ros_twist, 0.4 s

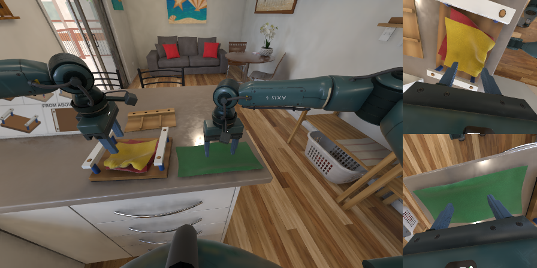R 454 -103 964, -1 0 -100, -5 100 0, 78. L 461 217 1031, 15 1 -99, -99 -3 -15, 54. Base. Head -5 40. Camera 114 -8 1328, 77 -7 -64, -9 -100 0

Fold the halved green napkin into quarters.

right_twist: {linear: {x: 0.057, y: 0.003, z: -0.071}, angular: {x: 0.00, y: 0.01, z: -0.06}}
right_gripper: {position: 0.078}
left_twist: {linear: {x: 0.000, y: 0.000, z: 0.000}, angular: {x: 0.00, y: 0.00, z: 0.00}}
left_gripper: {position: 0.054}
cmd_vel: {linear: {x: 0.000, y: 0.000}, angular: {z: 0.000}}
head: {pan: 0.00, tilt: 0.00}
